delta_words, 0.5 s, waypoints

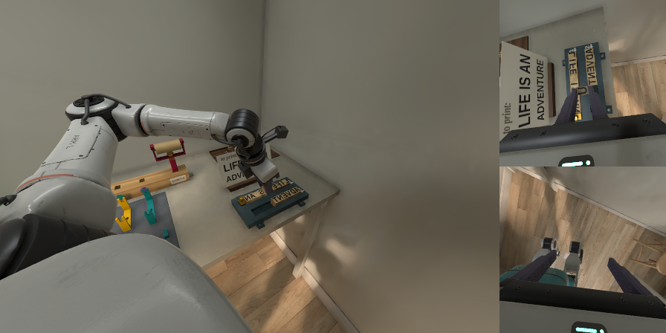R 272 226 -76, 0 100 0, 70 0 -71, 128. L 51 357 415, 25 90 36, 55 17 -82, 27. Base. Head 45 34. Camera 452, 0 56 83, 100 0 0

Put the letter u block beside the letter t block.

R right 0 L right 12 down 29 near 18 cw 3 close 27 B501500500 E499500
